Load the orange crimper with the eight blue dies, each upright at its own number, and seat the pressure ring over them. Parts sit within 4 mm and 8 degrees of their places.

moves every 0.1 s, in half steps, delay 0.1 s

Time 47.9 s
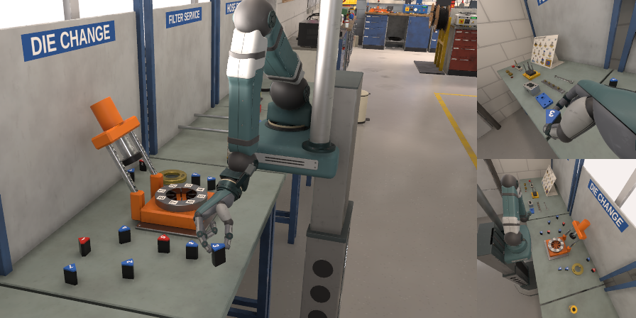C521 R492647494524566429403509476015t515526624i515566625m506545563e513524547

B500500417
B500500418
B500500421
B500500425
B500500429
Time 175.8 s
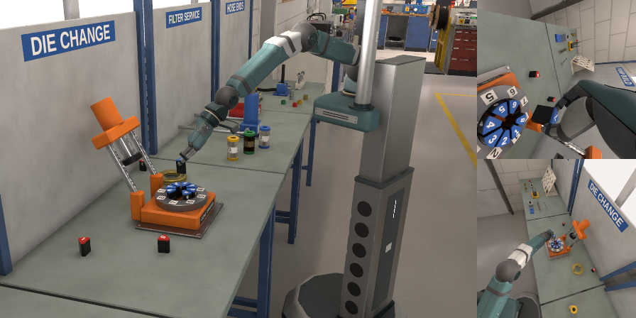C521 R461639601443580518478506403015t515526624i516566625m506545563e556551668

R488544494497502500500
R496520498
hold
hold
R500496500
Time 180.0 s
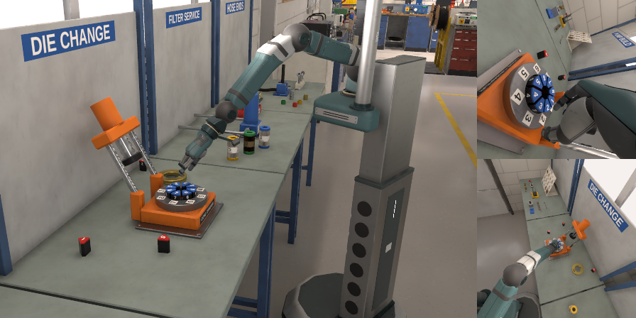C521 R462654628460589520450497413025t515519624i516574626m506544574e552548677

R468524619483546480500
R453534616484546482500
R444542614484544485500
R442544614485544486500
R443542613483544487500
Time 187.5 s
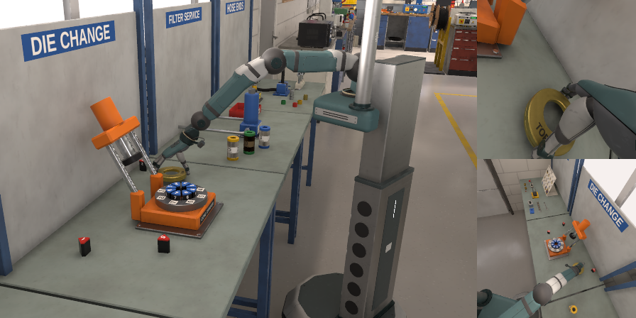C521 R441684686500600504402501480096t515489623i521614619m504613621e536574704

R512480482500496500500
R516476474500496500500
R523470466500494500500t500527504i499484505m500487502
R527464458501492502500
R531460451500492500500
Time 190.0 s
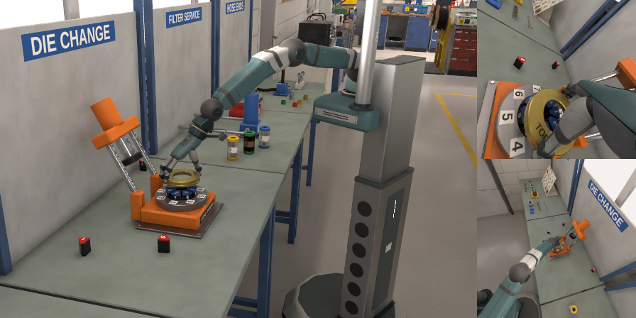C521 R461656612499600504418501442096t515489623i521614619m504613621e549561672

R500494483498498501500
R501492492
hold
hold
hold
R500498503500500500500
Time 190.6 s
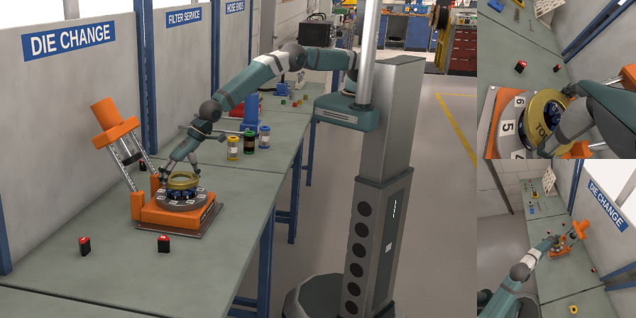C521 R460656608499600503419501442096t515489623i521614619m504613621e550565671

R500502503t499527504i500485505m501487503
R501508504499502498500
R501510504499504498500
R502512503
R501510502
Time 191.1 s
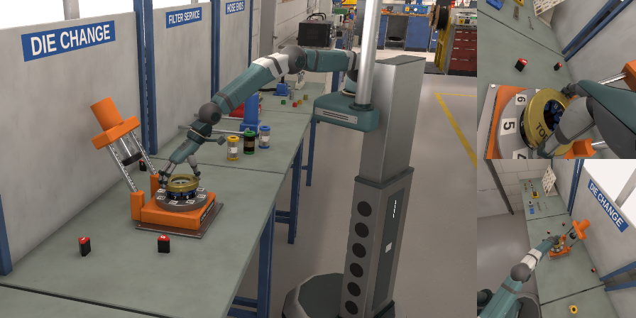C521 R460659609500600503418502443096t515489623i522614619m505613622e549568671

R501508502500500500500
R501508502
R501506502
R500500500
R503500500
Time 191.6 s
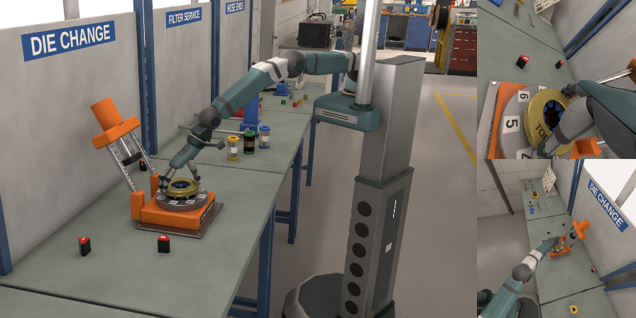C521 R460662609500600503418502443096t515489623i522614619m505613622e549571670

hold
hold
hold
Rt500526504i499486504m500487502
R501504502t500512503i499494502m500494501
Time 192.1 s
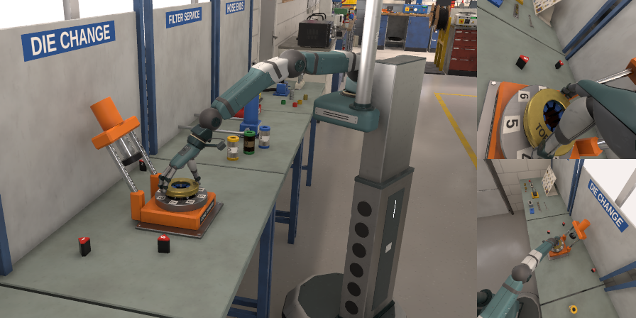C521 R460662609499600503418501443096t515489623i522614619m505613622e549571670

Rt500499500i500501500m500501500
Rt500498499i500503499m500502499
Rt500496497i500504497m500504497
Rt500490494i500511491m500508493
Rt499485491i500511490m500510492
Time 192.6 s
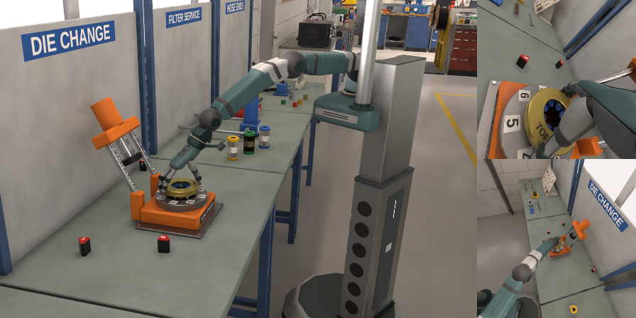C521 R460663609500600503418502443096t515485621i522618616m505617619e549571670

Rt500488493i499505496m500507495
Rt499493495i499499501
Rt500497498
Ri500498502
R500496500m500499500
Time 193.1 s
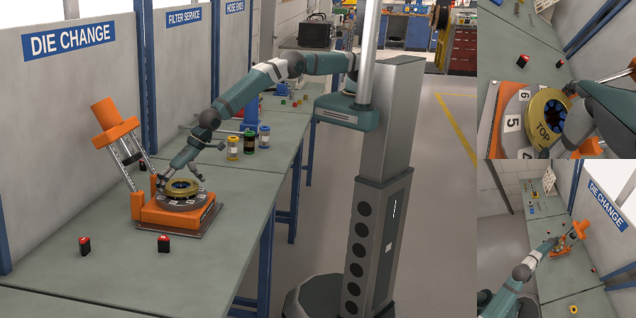C521 R460663609500600503418502443096t514470613i521625611m505625613e549572670

R500490500
R503476500
R504462502
R514448509
R526438518
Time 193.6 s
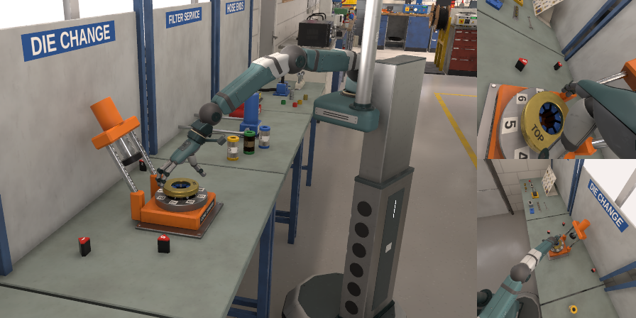C521 R461657609500600503418502443096t515469612i521624612m505624613e549567671

R544434530
R559436541
R564442545
R563450543
R551462532
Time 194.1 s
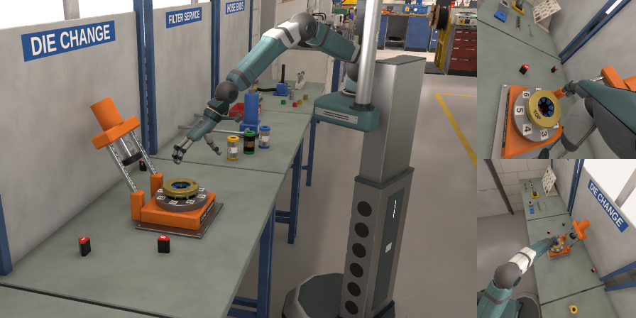C521 R475640619499600503418501443096t515469612i521624612m505624613e557540676

R534474523
R518486512
R506494505
hold
hold
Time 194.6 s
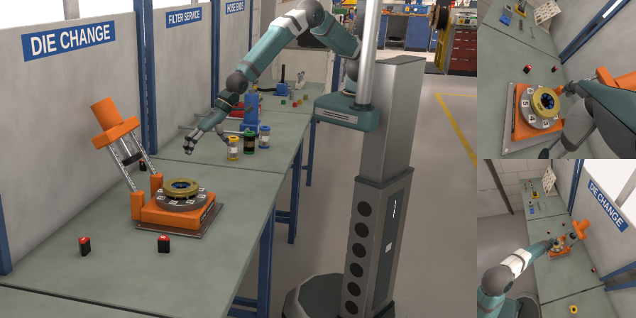C521 R481635623500600503418502443096t515469612i521624612m505624613e562529679

hold
hold
hold
hold
hold
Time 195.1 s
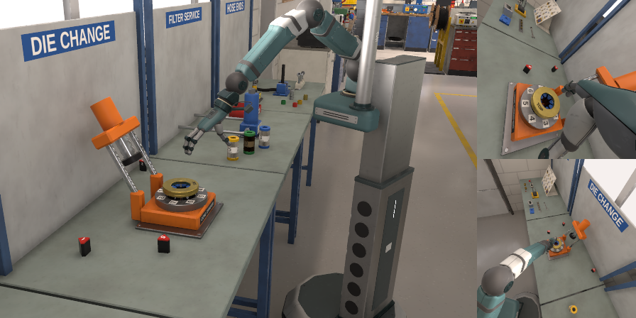C521 R481636623500600503418502443096t515469612i521624612m505624613e562530679

hold
hold
hold
hold
hold
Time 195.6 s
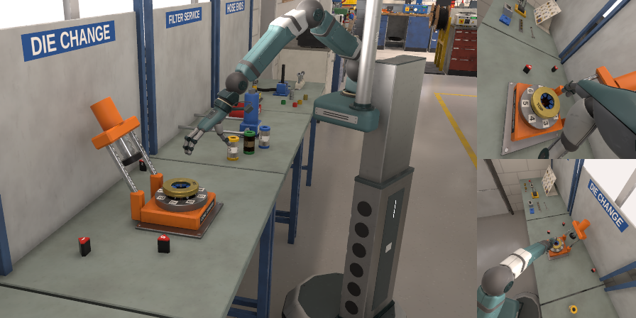C521 R481636623500600503418502443096t515469612i521624612m505624613e562530679

done
